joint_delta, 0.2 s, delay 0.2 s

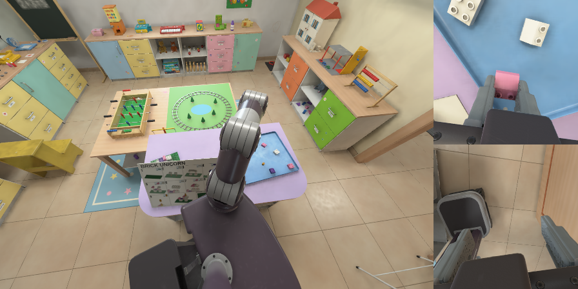R joints 43 18 29 102 0 31 -43, 322 -433 1031, 0 0 -100, 0 -100 0, 94. L joints 43 36 49 92 0 3 0, 281 395 851, 0 0 -100, 69 -73 0, 30. Torso joints 812. Base. Head 65 56. Camera -28 63 1676, 24 51 -83, 91 -42 0

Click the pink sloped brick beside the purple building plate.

R499497500499499504501500 L665514462457495568575470 T498 B500500500
